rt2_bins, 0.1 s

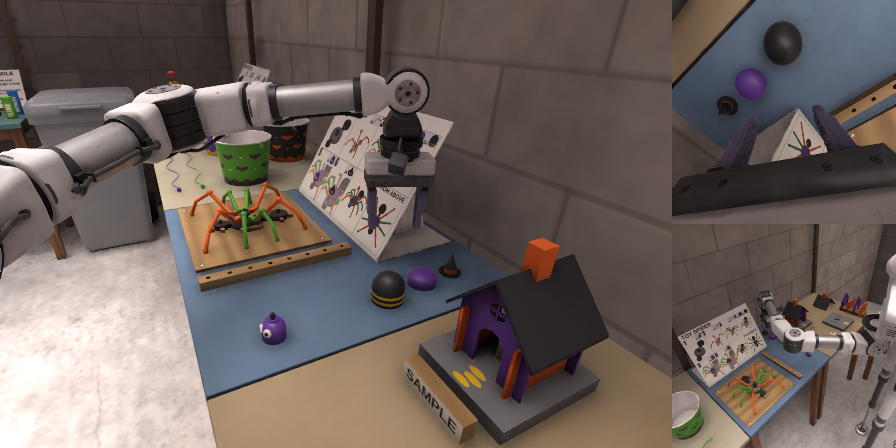R 821 -61 110, 0 0 -100, -75 66 0, 70. Base. Camera 315 -437 414, 62 64 -45, 72 -69 1

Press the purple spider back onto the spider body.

0 131 115 125 128 128 124 92 128 128 128
